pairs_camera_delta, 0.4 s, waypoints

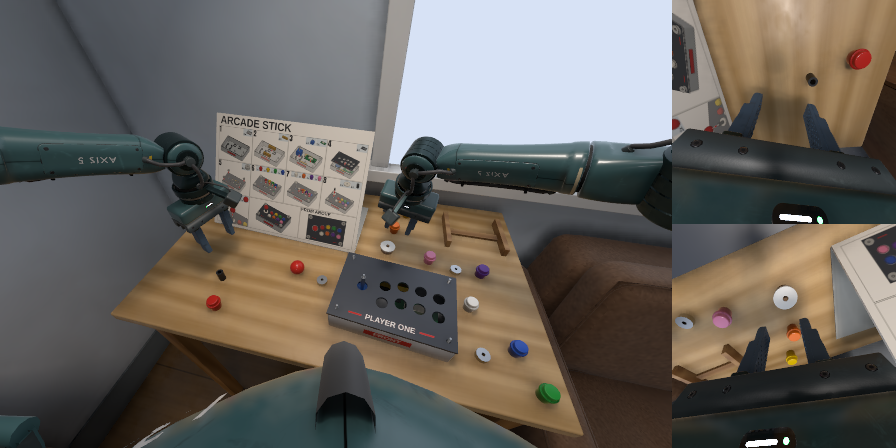R 150 5 608, 0 55 83, -92 -33 22, 40. L -268 31 576, 0 72 69, -52 59 -62, 54. Base. Camera 513, 0 -72 -69

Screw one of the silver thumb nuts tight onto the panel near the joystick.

R: position x=+5 y=-65 z=+128 rotation rx=+10.9 ry=-10.9 rz=-20.9 | L: position x=+0 y=+0 z=+0 rotation rx=-0.1 ry=+0.0 rz=+0.0 | base forward=+0 left=+0 turn_left=+0.0
